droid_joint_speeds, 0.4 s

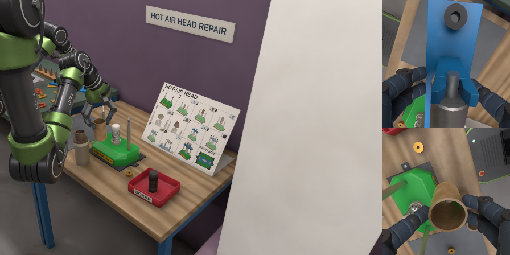R joints -38 1 125 -31 -97 -139, 421 -28 202, 0 0 -100, -97 25 0, 39, tips 0 -28 145, 12 28 146, -12 28 146. L joints 4 6 127 -11 -93 -168, 501 273 242, 0 0 -100, 94 35 0, 47, tips 0 33 145, 12 -31 146, -12 -31 146. Torso joints 671. Base. Camera -155 -822 706, 73 50 -46, 60 -79 10

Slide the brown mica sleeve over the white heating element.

[0.11, 0.54, -0.49, -0.08, -0.12, 0.08, 0.81, 0.000, 0.000, 0.000, 0.000, 0.000, 0.000, 0.000, 0.000, 0.000, 0.00, 0.00, 0.01, 0.00, 0.00, 0.00, 0.74, 0.000, 0.000, 0.000, 0.000, 0.000, 0.000, 0.000, 0.000, 0.000, 0.000, 0.000, 0.000, 0.000]
